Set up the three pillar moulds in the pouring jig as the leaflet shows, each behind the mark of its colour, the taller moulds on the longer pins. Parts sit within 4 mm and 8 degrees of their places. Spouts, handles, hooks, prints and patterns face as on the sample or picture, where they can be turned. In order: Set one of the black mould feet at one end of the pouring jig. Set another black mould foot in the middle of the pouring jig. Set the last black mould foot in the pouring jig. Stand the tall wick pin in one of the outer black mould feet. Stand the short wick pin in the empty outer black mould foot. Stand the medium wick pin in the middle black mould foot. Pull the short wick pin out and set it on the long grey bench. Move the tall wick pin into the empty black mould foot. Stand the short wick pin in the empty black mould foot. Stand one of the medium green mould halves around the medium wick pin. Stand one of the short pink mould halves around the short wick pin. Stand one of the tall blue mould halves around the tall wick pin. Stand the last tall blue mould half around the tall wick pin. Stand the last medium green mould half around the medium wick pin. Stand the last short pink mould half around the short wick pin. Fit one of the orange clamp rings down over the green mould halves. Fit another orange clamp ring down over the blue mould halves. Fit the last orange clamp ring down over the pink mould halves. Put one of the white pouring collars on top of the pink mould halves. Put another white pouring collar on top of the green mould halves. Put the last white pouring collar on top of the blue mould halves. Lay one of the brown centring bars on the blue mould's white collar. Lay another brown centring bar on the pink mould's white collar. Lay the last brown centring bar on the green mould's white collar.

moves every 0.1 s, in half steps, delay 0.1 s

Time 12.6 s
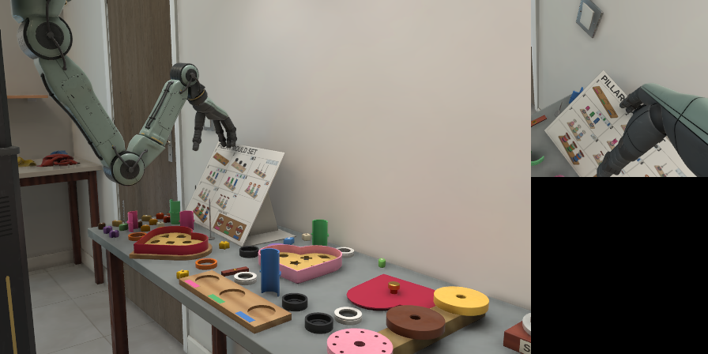C510 R454545667500600500565500576115t519487648i527625649m505626650r484626645e395556610

hold
R500494500
R500480500e502482500
R500464500e500464500
R500454500e502456500
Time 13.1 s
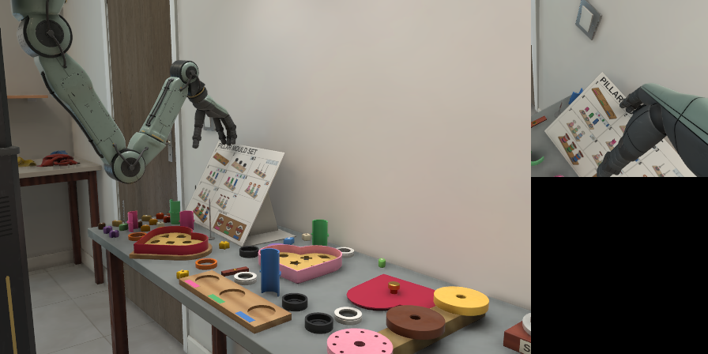C510 R454542667500600500565500576115t519487648i527625649m505626650r484626645e395554610

R498452500e505456503
R500458500e502460502
R502466500e496462497
R500480500e491470494
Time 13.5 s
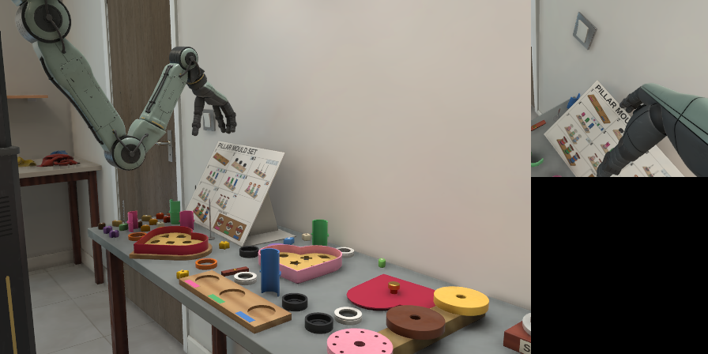C510 R454532667500600500565500576115t519487648i527625649m505626650r484626645e396544611

hold
hold
hold
hold
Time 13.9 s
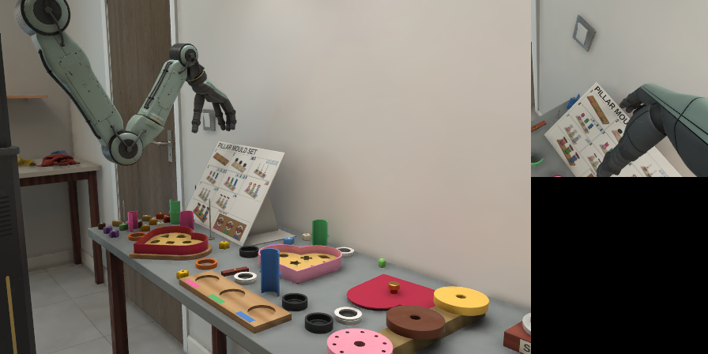C510 R454530667500600500565500576115t519487648i527625649m505626650r484626645e395541610

hold
hold
Ri501500500r500492501
Ri502500500m501500500r500462497
Ri503500500m502500500r502428468
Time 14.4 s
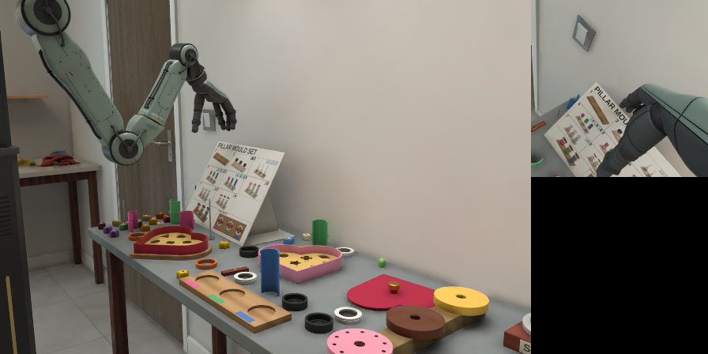C510 R454530667500600500565500576115t519487648i527625649m505626650r484625646e395541610

Rm503500500r502435444
Rr504464440
Rr502492464
hold
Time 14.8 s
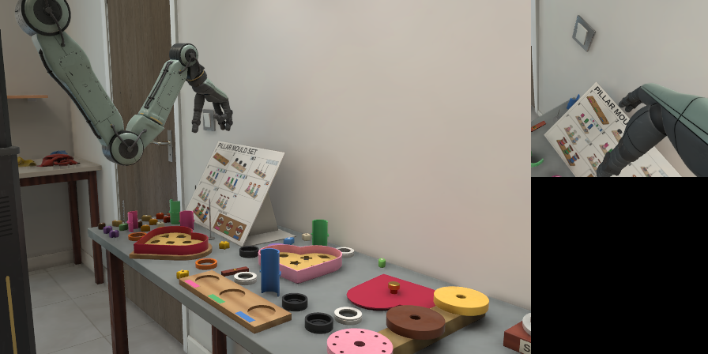C510 R454530667500600500565500576115t519487647i530625649m508626650r486549594e395541610

Rr500499496
R502504492t500503501i500494501m500497500
R503512478t500506501i500491501m500493500r500500499
R504524460500498500500t500509501i500489500m500490500
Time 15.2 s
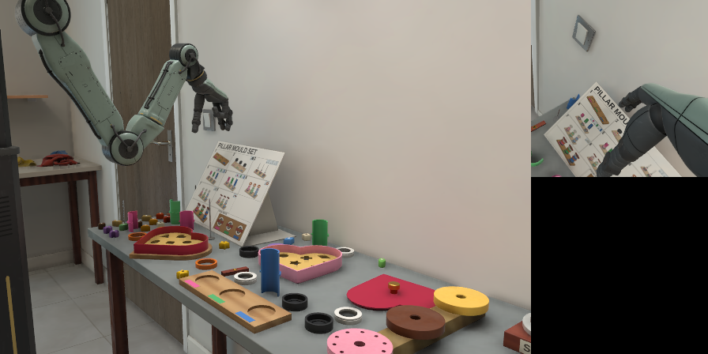C510 R454530666500600500565500576115t519487648i530624650m508625650r487548580e395541610

R506538442t500511500i500490500m500489500
R509546428500496500500t500511500i500490500m500489500
R513552421500496500500t500511500i500489500m500489500
R515554417500496500500t500511500i500489500m500489500
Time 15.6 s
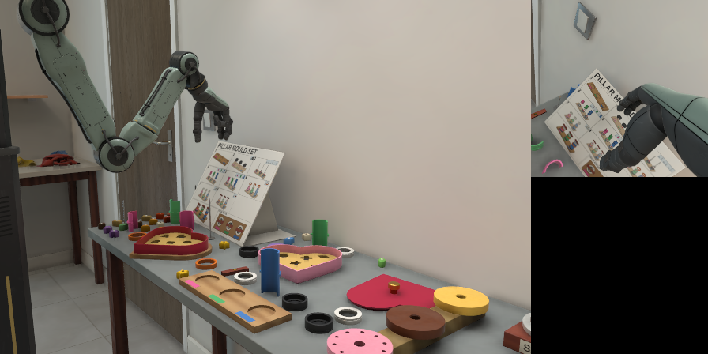C510 R456538654500600500564500577092t520500649i530610650m508612650r487548580e390545601

R515556417500496500500t500511500i500491500m500489500
R517556420500496500500t500504500i500496500m500495500
R519554420498496500500t500503500i500497500m500495500
R523554421498496500500t500503500
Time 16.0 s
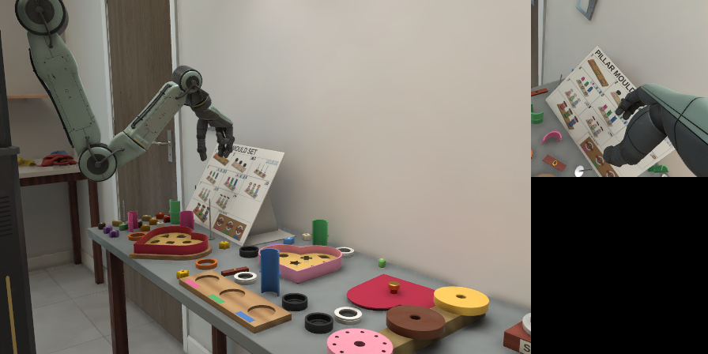C510 R460551636500600501561499579068t520512649i530598650m508600650r487548580e382549590

R525556419498496500500
R529556420498496500500t500506500i500496500m500497500r500500499
R531556423500496500500t499500500i501500500m500499500r499500500
R536554426500496500500t500501500r499500500
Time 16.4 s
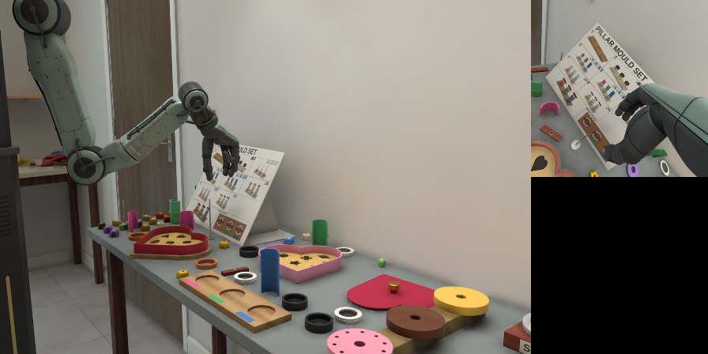C510 R466563618500600500558500581062t520515649i530596650m508597650r487548580e378550584

R542554429498496500500t500499500m500501500r500500501
R545554432498496500500i500501500
R549554433498496500500
R551554435498496500500
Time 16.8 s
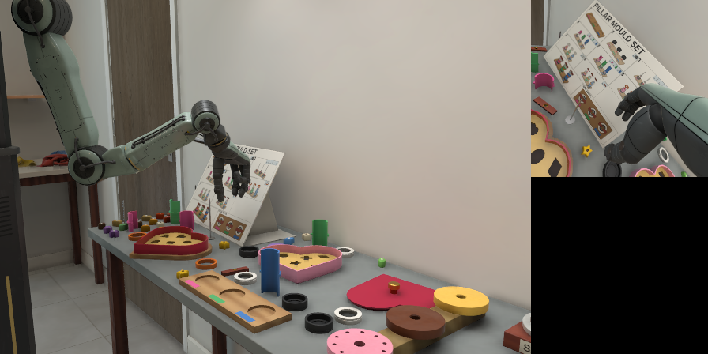C510 R475576602499600501556500583062t519516649i531596650m508597650r486548580e383549580

R549554435498496498500
R543556444498496498500
R531562461
R517562477498498500500
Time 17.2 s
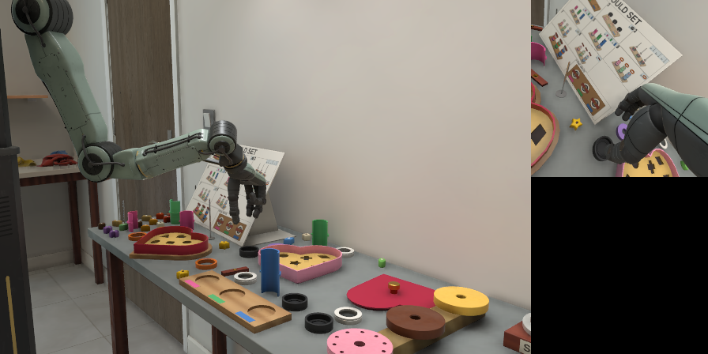C510 R486588588499600501552500585062t519516649i531597650m508597650r487548580e391546576

R506548491
R502530498
R500512500
hold
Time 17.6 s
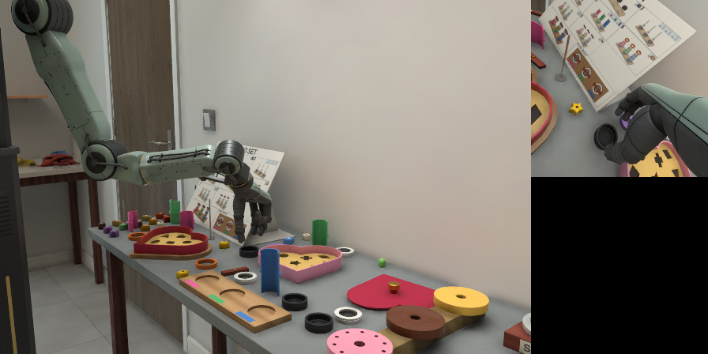C510 R488599584499600500552500586062t519516649i531597650m508597650r487548580e394545574

hold
hold
R500512502
R500524502500498498500
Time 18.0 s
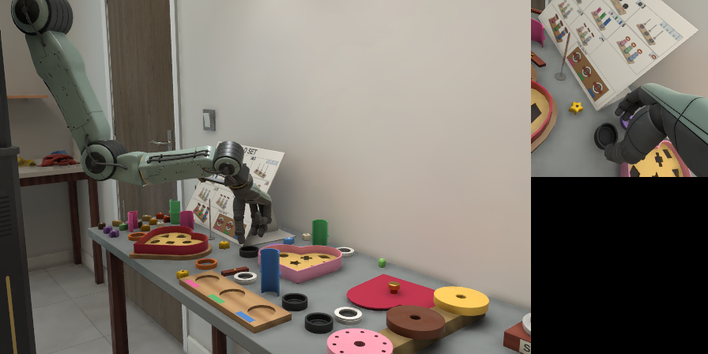C510 R488600584500600500552500586062t519516649i531597650m508597650r487548580e393545574

R498530502
R498532500500500500500
R500528500
R500520500
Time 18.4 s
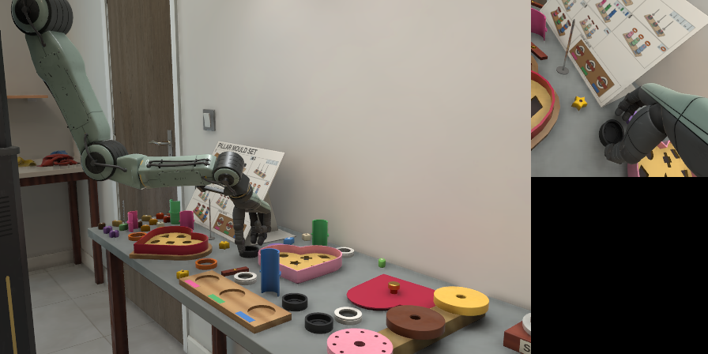C510 R488607585500600500551500586062t519516649i531597650m508597650r487548580e393545574

R500510502
hold
hold
hold
Rt500502500i500498500m500498500
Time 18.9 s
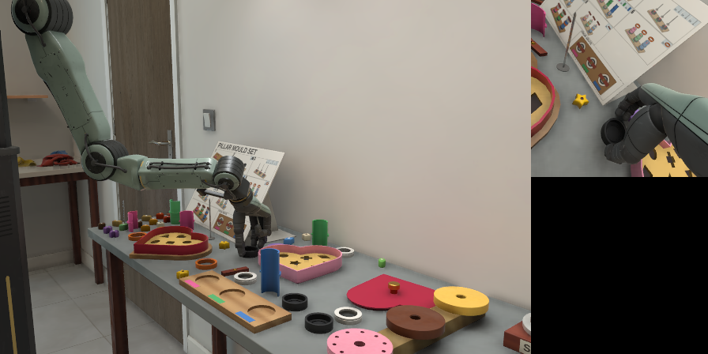C510 R488609585500600500551500586062t519516649i531597650m508597650r487548580e393545574

Rt500505500i500495500m500495500
Rt500509500i500491500m500491500
Rt500505500i500495500m500495500
Rt500504500i500495500m500495500
Rt500502500i500499500m500499500r500500499
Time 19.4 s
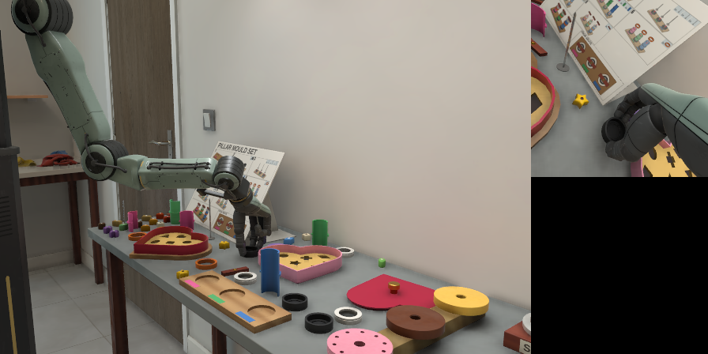C510 R488608585500600500551500586051t519520649i531590650m508590650r487548580e393545574

Rt500506499i499497499m500498499r500500497
Rt501511498i499495499m500496498r500500496
hold
Rt501511498i500494499m500495499r500500496
hold
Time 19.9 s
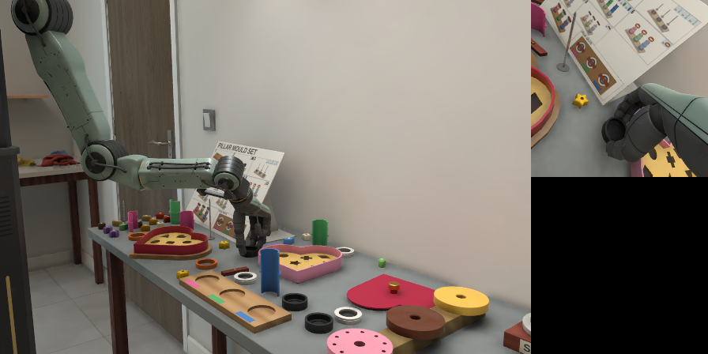C510 R488609585500600500551500586049t520522648i531590650m508590649r487548576e393545574

Rr500500497
Rr500501497
R500498500
R500484498r500501497
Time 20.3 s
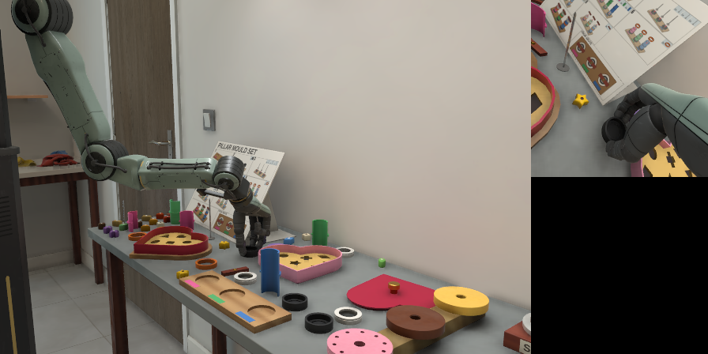C510 R488609585500600500551500586049t520522648i531590650m508590650r487549572e393545574

R497470495
R490462481m500495499r500501497
R482460461
R472462441
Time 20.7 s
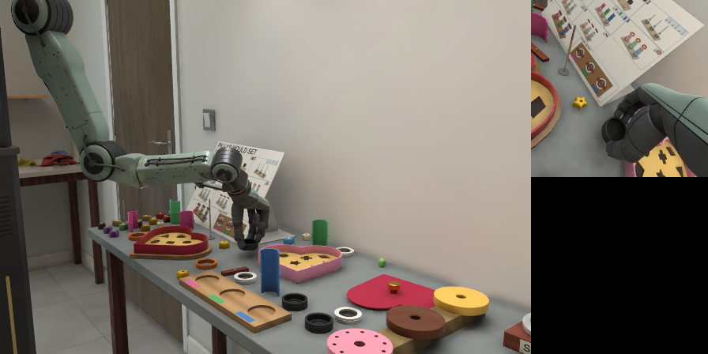C510 R487602582500600500551500586049t520522648i531590650m508590650r487550569e392545574

R465466425r500501499
R462468418
R460470416
R459476416
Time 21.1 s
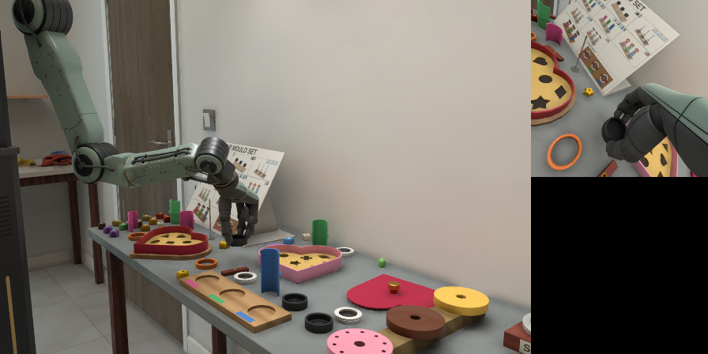C510 R479594565501600500551499586049t520522648i531590650m508590650r487551568e389546570

R461480414
R461490412
R461502412
R466518421
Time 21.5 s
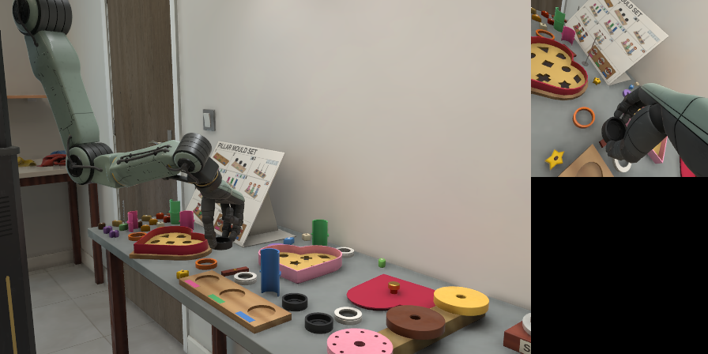C510 R470591546501600501551499586049t520522648i531590650m508590650r487551568e387545563

R474532431
R481536447
R486532462
R492532478
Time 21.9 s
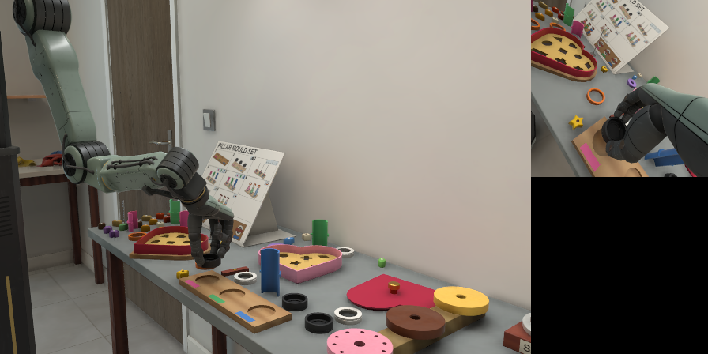C510 R465597532500600501551499586049t520522648i531590650m508589650r487551568e387544557

R498530491
R498518498
hold
hold
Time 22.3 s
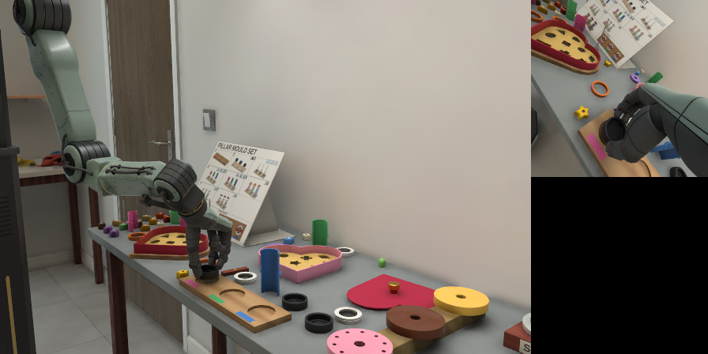C510 R464603529500600500551500586049t520522648i531590650m508589650r487551568e388544556

hold
R500508502
R499516504
R498518502
R500514500498502498500
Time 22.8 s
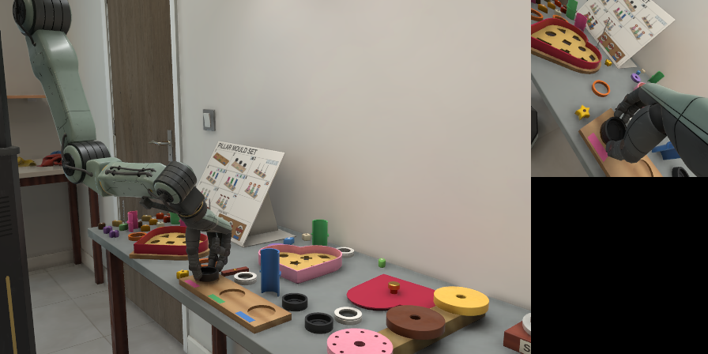C510 R464604530500600500551500586049t520522648i531590650m508589650r487551568e387544556

R500508500
R498502500500500500500
R500500500
hold
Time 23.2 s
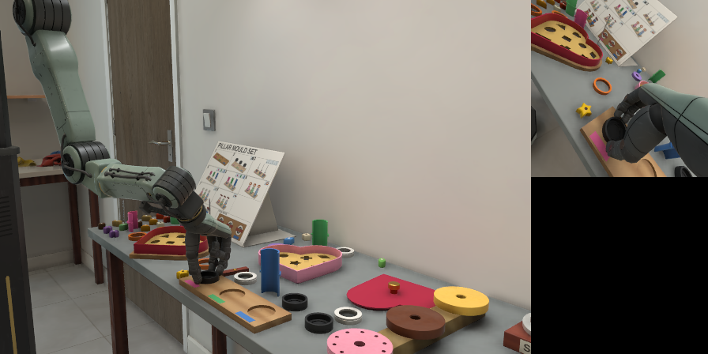C510 R464606530501600500552500586049t520522648i531590650m508589650r487551568e387544556

Rt500508499i499495499m500496499
Rt500503500i500498500m500499500
Rt500499500i500501500m500501500
hold
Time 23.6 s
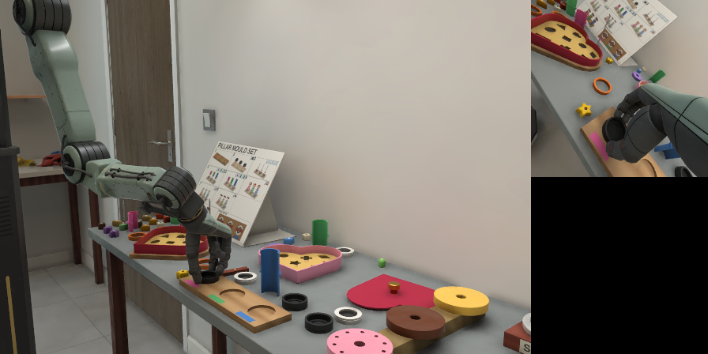C510 R464606530500600500552500586050t520521648i531590650m508590650r487551568e387544556

Rt500499500i500501500m500501500
Ri500501500m500501500
Rt500497500i500503500m500503500
Ri500503500m500503500
Ri500503500m500503500r500499502
Rm500502500r500498506
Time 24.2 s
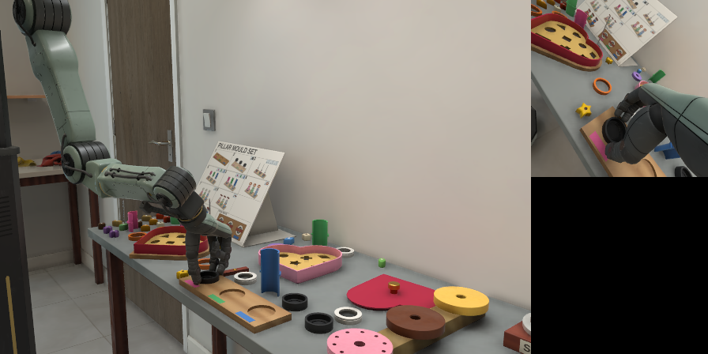C510 R464606530501600500552500586057t519517648i531594650m508594650r487551568e387544556

Rr500499506
Ri499500500r500499507
Ri499500500r500499506
Rr500499505
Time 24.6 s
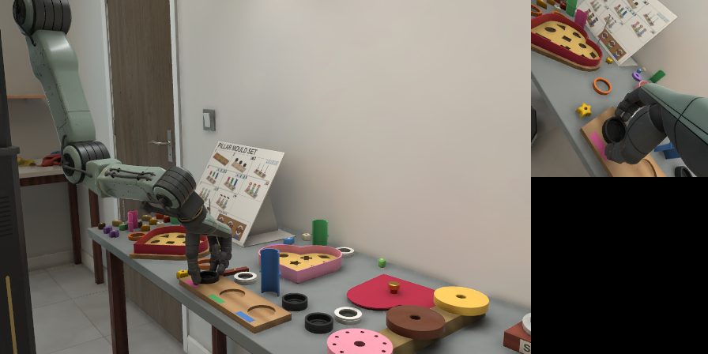C510 R464606530501600500552500586059t519517648i531595650m508595650r487549575e387544556

hold
R500498500t500499500i500502500m500502500
R500486500r500500501
R499474496
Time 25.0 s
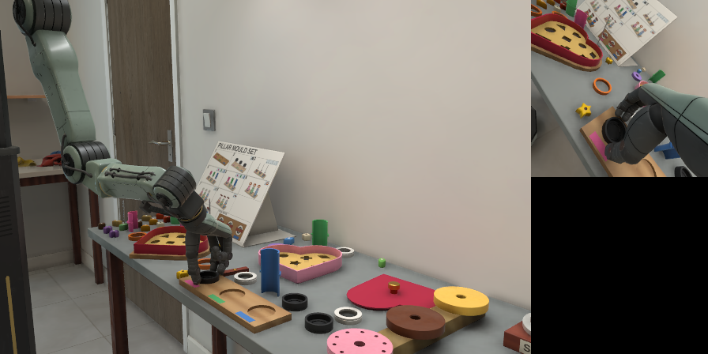C510 R464606530500600500552500586060t519517648i531596650m508596650r487549579e387544556

R501474484500506500500
R504480470500512500500
R508490455500522500500
R510496443500530500500
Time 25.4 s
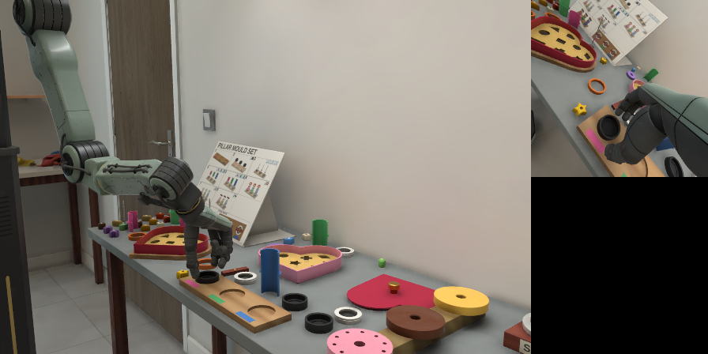C510 R465601525501600500557500582062t519516648i531597650m508597650r487549580e387543555

R509500439500534500500
R511502439500536500500
R517502440500534500500
R523500441498534500500
